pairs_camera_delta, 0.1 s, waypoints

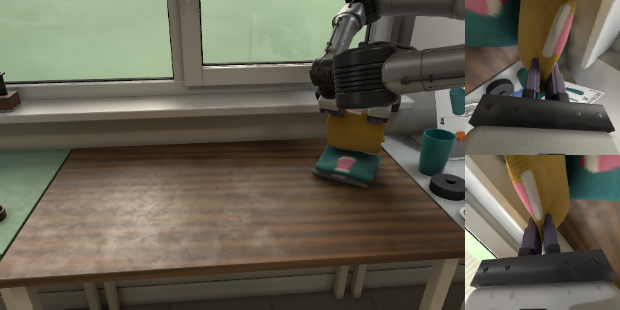R 308 -130 1106, 36 48 80, -43 85 -31, 8. L 403 -108 1064, 18 44 88, 27 -88 38, 12. Base. Camera 584, -1 -89 -46

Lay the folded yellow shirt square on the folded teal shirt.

R: position x=-6 y=+16 z=-7 rotation rx=-1.2 ry=-0.1 rz=+0.5 grip=-2 | L: position x=-7 y=+16 z=-8 rotation rx=-1.1 ry=+0.1 rz=+0.1 grip=-6 | base forward=+1 left=+0 turn_left=+0.0
